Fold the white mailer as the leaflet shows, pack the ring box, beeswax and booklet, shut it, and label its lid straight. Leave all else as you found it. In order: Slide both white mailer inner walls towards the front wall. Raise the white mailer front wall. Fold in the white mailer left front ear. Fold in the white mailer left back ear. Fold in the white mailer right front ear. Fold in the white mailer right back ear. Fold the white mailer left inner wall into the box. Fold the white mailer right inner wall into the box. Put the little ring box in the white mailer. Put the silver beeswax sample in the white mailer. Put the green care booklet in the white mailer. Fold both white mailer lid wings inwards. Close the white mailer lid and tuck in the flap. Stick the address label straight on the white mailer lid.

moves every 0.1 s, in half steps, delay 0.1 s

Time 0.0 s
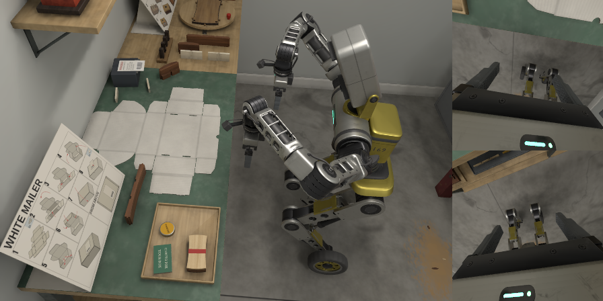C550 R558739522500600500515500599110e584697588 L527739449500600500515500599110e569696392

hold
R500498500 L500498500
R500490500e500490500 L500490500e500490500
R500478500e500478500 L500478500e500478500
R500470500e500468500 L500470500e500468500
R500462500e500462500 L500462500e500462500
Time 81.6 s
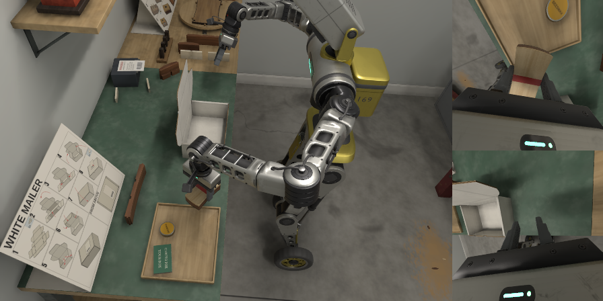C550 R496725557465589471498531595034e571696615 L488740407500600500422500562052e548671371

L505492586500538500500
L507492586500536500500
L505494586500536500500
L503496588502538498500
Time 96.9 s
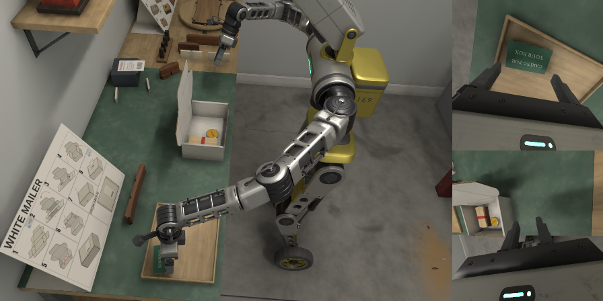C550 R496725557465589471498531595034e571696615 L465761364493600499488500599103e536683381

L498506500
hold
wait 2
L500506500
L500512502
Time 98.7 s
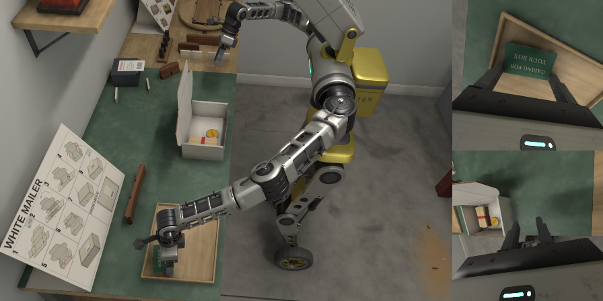C550 R496725557465589471498531595034e571696615 L464766365493600499487500599095e533686384

L500500500500500500496
hold
L500500500
L500496500
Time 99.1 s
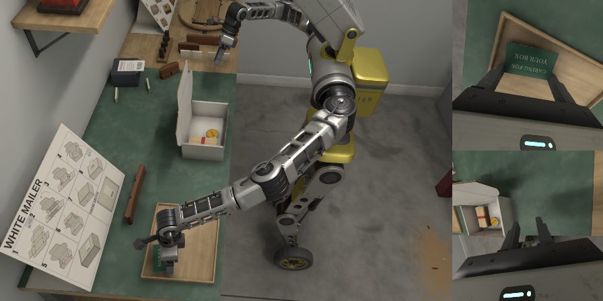C550 R496725557465589471498531595034e571696615 L464766365493600499487500599090e533686384

L500478500500500500496
L500458500
L500450500
L500454500
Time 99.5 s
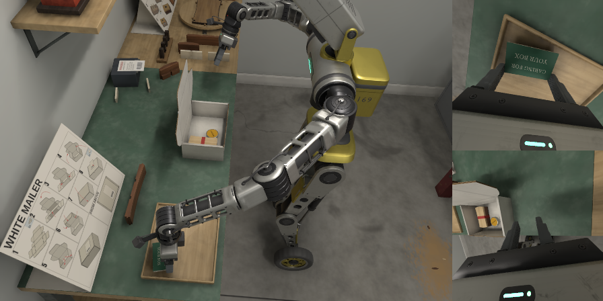C550 R496725557465589471498531595034e571696615 L464761365493600499487500599090e534684382

L500470500
L500488500
L500496500
hold
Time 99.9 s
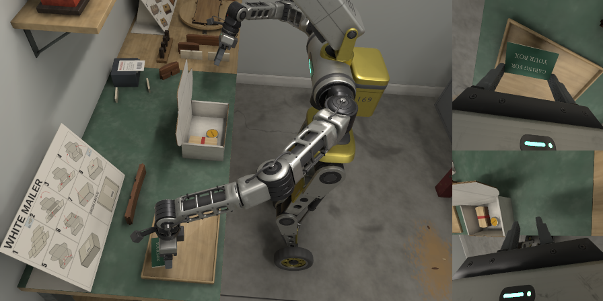C550 R496725557465589471498531595034e571696615 L464755365493600499487500599090e536680380

hold
hold
hold
L510488527500516500500
L519476553500530500500
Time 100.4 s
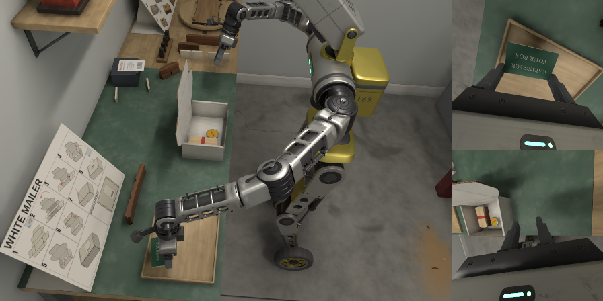C550 R496725557465589471498531595034e571696615 L464754365493600499487500599090e536680380

L522468565500536500500e528472474
L522468567502536500500e525476482
L522470567502536500500e521482485
L524472567500536498500e517486489
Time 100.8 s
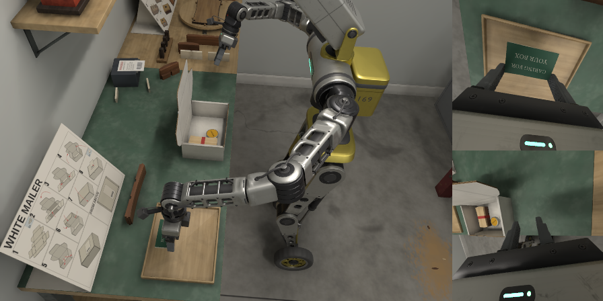C550 R496725557465589470498531595034e571696615 L468748377492600500511500599090e542675375

L524476569500538498500e510488493
L525484575500538500500e506492496
L525490579500536500500e506490498
L527492581502536500500
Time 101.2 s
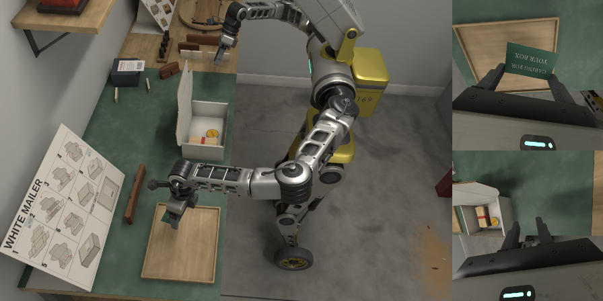C550 R496725557465589471498531595034e571696615 L473743392493600502538501592090e545673373

L527492581502536498500
L527494581500536498500
L527494581500536500500
L527494581502536500500
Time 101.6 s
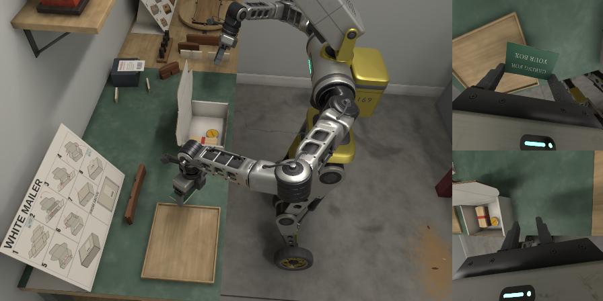C550 R496725557465589471498531595034e571696615 L478742408494600504559500581090e544671374

L529492580502536500500
L529494580500536500496e475490520
L527494581500536500500e471488524
L525494581500536500496e468492528
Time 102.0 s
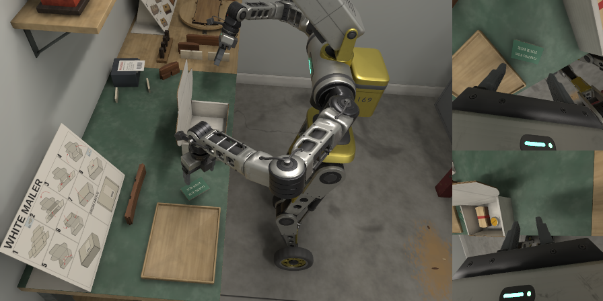C550 R496725557465589471498531595034e571696615 L485740427496600505580500559082e540670377

L518496561500526500500e473498524
L506498528e487496513
hold
hold
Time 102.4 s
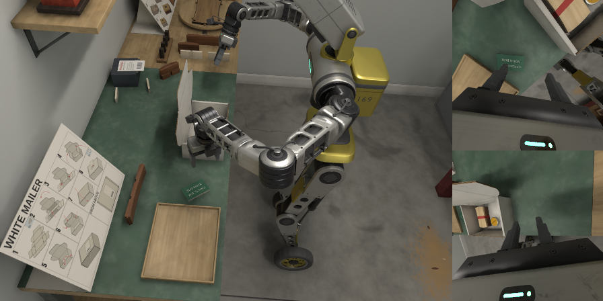C550 R496725557465589470498531595034e571696615 L489739439496600506590501544078e535669381

R500500500 L483534479496492498518
L465568458494486494532
L461584450492484494500
L465580458494486496500
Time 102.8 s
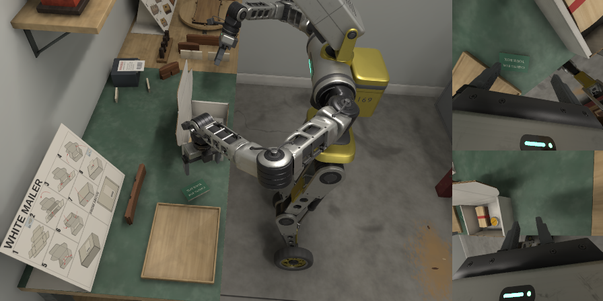C550 R496725557465589471498531595034e571696615 L485746435498600503588500548110e534672383

L480576475496492498500
L494570492e487526515
L500554500e487516515
L500534500e493512508
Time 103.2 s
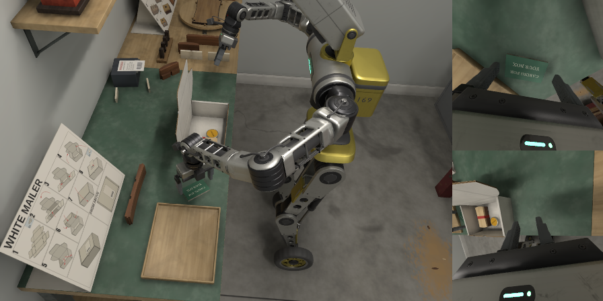C550 R496725557465589471498531595034e571696615 L481761429500600500584500554110e530679386

L500514500
L500504500
hold
hold
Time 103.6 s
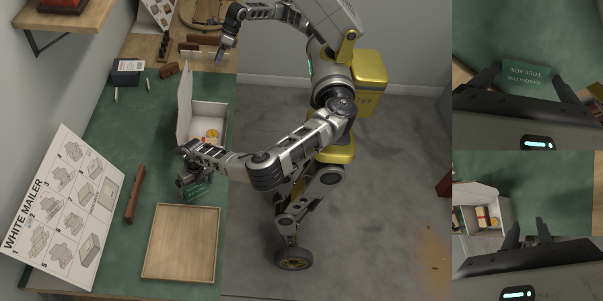C550 R496725557465589471498531595034e571697615 L481767429500600500584500554110e529680387

hold
L500500500500500500496
hold
L500500500500500500496
L500500500500500500496
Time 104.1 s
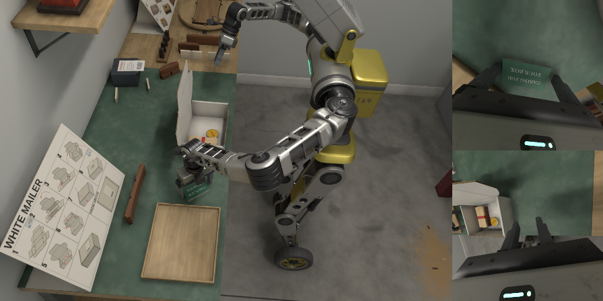C550 R496725557465589471498531595034e571697615 L481768429500600500584500554106e529680387

L500500500500500500496
L500500500500500500496
L500500500500500500496
L500500500500500500496
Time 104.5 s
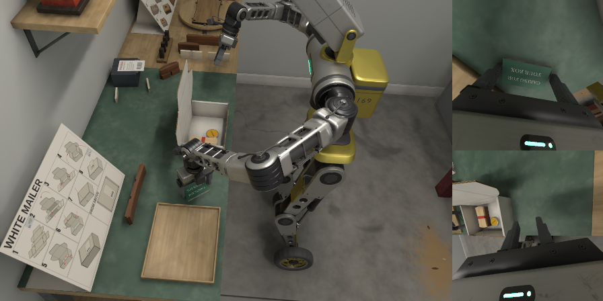C550 R496725557465589471498531595034e571697615 L481768429500600500584500554096e529680387

L500500500500500500496
L500500500500500500496
L500500500500500500496
L500500500500500500496
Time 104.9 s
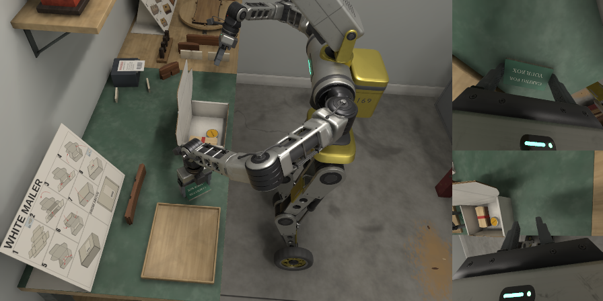C550 R496725557465589471498531595034e571697615 L481768429500600500584500554090e529680387

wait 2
L500488500
L500468500
L500452500
L500450500
